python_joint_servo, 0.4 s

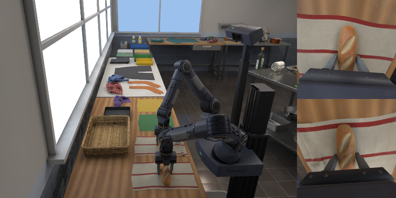R joints -22 42 1 111 -31 39 -37, 401 -57 19, 0 0 -100, 100 -7 0, 57. L joints 37 43 46 112 -63 58 -44, 425 223 19, 0 0 -100, -100 1 0, 57. Torso joints 490. Base. Camera 613 1289 905, -8 -92 -39, -100 7 2
right.servo_j([-0.384, 0.739, 0.017, 1.937, -0.546, 0.679, -0.638])
right.gripper.move(0.057)
left.servo_j([0.649, 0.744, 0.809, 1.952, -1.103, 1.014, -0.766])
left.gripper.move(0.057)
torso.move(0.490)
base.move(0.000, 0.000, 0.000)

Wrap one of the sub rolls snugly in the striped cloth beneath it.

right.servo_j([-0.386, 0.740, 0.017, 1.937, -0.546, 0.678, -0.636])
right.gripper.move(0.078)
left.servo_j([0.650, 0.743, 0.809, 1.953, -1.103, 1.014, -0.767])
left.gripper.move(0.078)
